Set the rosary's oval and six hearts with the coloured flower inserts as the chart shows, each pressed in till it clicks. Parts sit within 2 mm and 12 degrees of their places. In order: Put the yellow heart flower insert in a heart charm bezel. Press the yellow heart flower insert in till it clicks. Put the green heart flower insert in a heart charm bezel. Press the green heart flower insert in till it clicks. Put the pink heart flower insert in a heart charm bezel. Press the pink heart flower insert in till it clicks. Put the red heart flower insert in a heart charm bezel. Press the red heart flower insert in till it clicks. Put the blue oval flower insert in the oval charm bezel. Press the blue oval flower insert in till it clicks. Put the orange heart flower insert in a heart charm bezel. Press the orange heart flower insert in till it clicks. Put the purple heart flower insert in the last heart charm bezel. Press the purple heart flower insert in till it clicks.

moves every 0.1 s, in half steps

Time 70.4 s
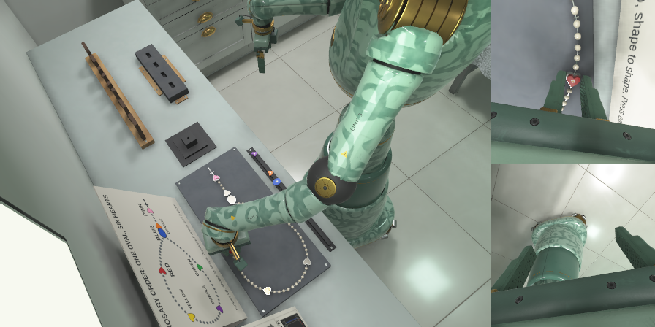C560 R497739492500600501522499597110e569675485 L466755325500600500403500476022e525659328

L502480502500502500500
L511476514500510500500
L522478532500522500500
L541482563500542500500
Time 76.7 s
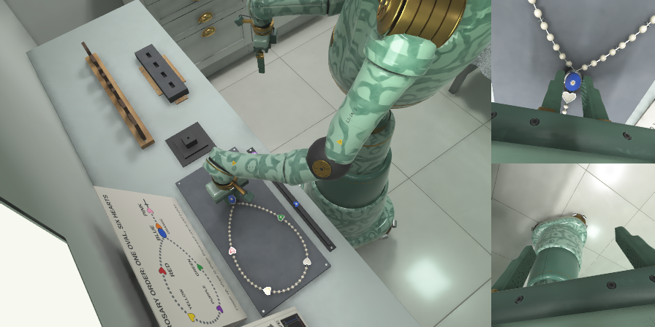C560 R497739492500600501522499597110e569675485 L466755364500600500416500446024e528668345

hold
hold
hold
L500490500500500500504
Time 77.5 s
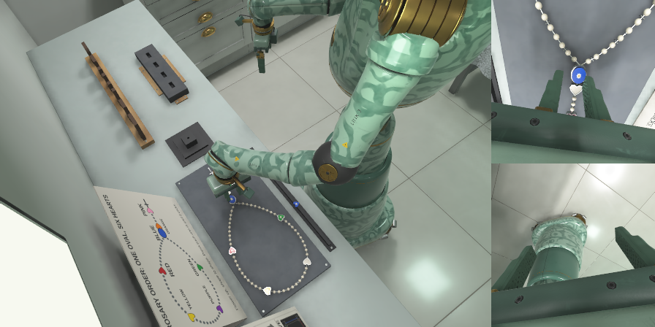C560 R497739492500600501522499597110e569675485 L468750366500600500409500458028e530668342

L542488529500568500500
L550494535502578500500
L550496535502580500500
L548498538500580500500
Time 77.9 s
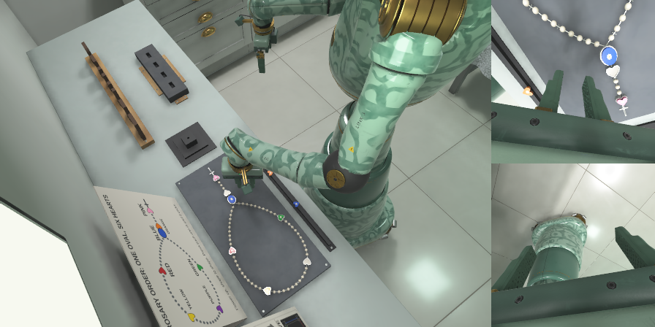C560 R497739492500600501522499597110e569675485 L478748374500600500401500516028e535667337

L548500536500578500500
L548500536502578500500
L548500536500580500500e509498492
L548502536500578500500e507500497
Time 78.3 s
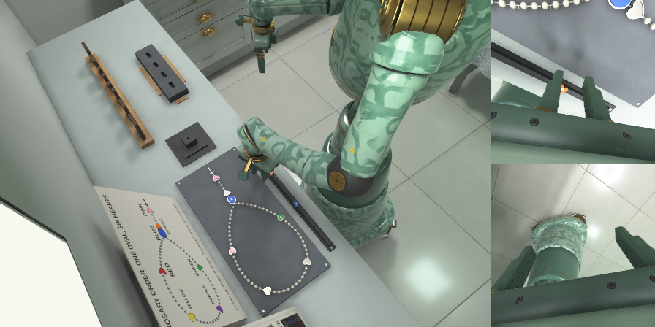C560 R497739492500600501522499597110e569675485 L489749382499600500427500569028e536667335

L548502536500576498500
L535504526500556498500
L521504514502534500500
L509502506502516500500
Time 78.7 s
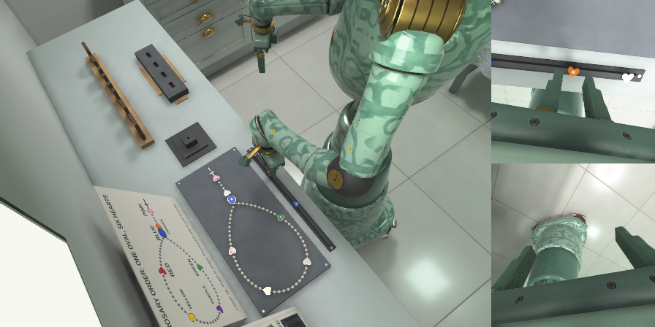C560 R497739492500600501522499597110e569675485 L495750386500600500457500590028e536667334

hold
L500500500500500500500
hold
L500502500
L500516500
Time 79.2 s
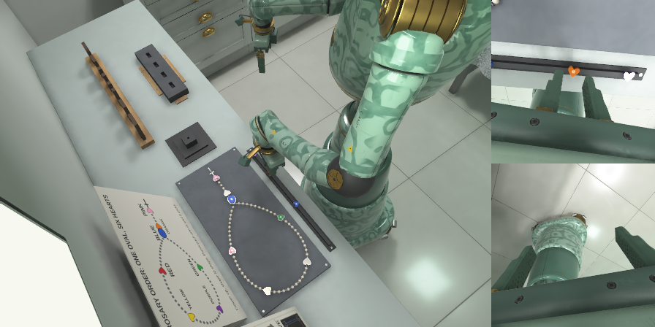C560 R497739492500600501522499597110e569675485 L495750386500600500458500591028e536667334

L500530502
L500530502
L500522502
L500512500
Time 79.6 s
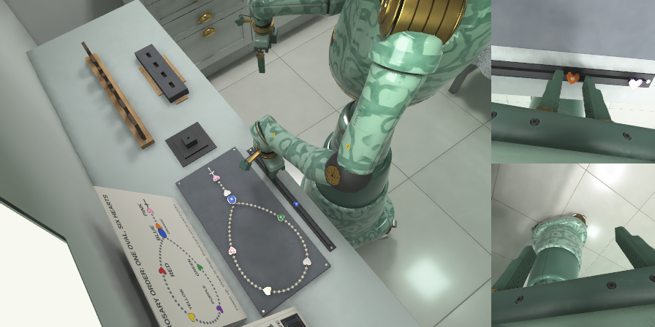C560 R497739492500600501522499597110e569675485 L495756387500600500458500591028e536668337

L500506498
hold
L500500500
L500500502500500500472
hold
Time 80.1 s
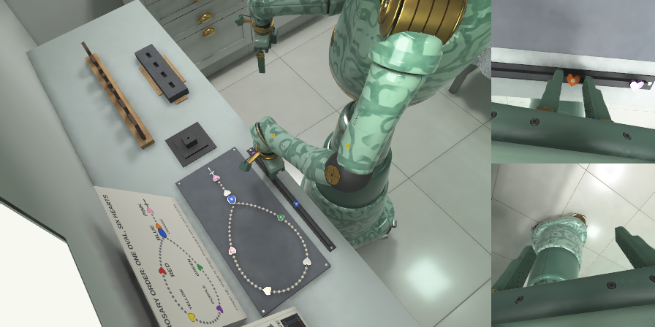C560 R497739492500600501522499597110e569675485 L495757387500600500458500591020e536668338

hold
hold
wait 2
L502486500
L500472498500498500500
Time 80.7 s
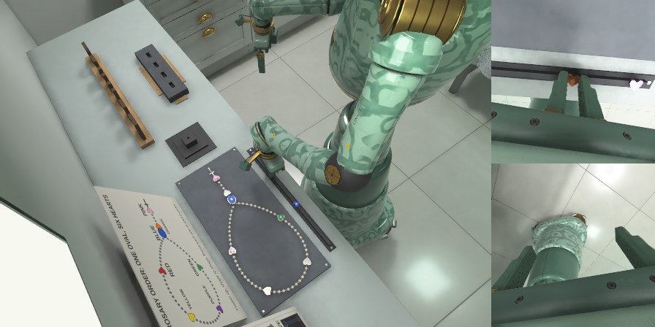C560 R497739492500600501522499597110e569675485 L495756387500600500458500591016e536668337

L493464495500490500500
L484462491500476500500
L466472484500452500500
L451482477500430498500
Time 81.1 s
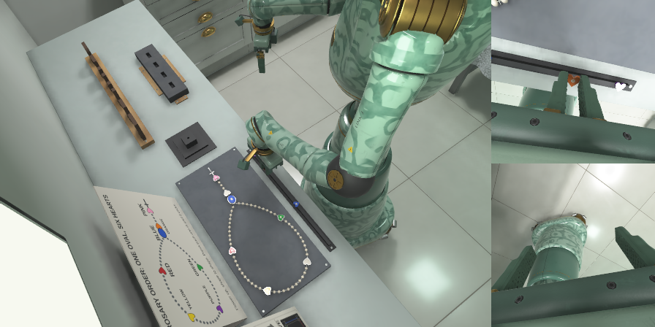C560 R497739492500600501522499597110e569675485 L491748385500600500440500580016e536667334

L446488476500422498500
L446492476498420500500e496508521
L446496474498420500500e495508525
L446498474500422500500
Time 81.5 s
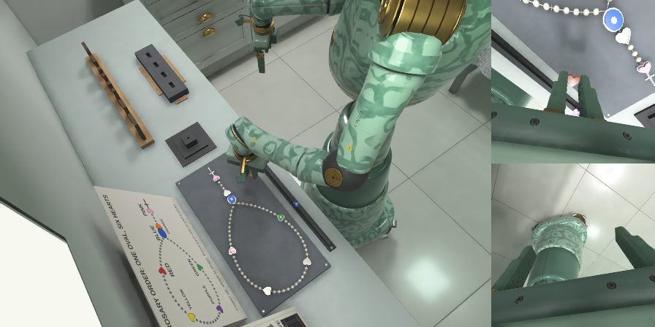C560 R497739492500600501522499597110e569675485 L479747379501600500405501532016e534668339

L446498474498422500500
L446498476498420500500
L446500474498420500500
L448498475498424502500
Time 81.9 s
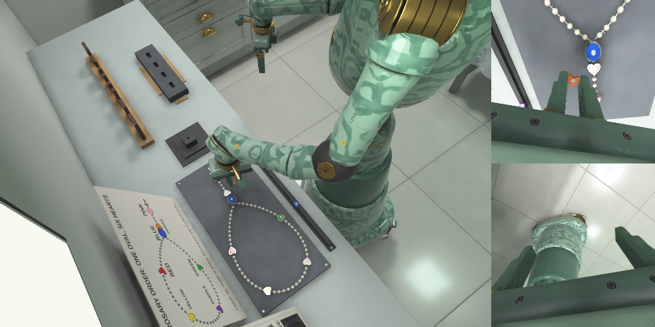C560 R497739492500600501522499597110e569675485 L468747373501600500404501472016e529668345

L462498483500444502500
L477498488500466500500
L489498496500484500500
hold
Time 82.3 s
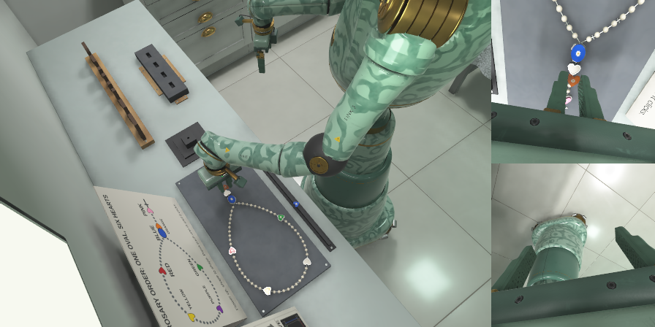C560 R497739492500600501522499597110e569675485 L462746371501600500416501445016e526668348

hold
hold
L502520498
L501538496
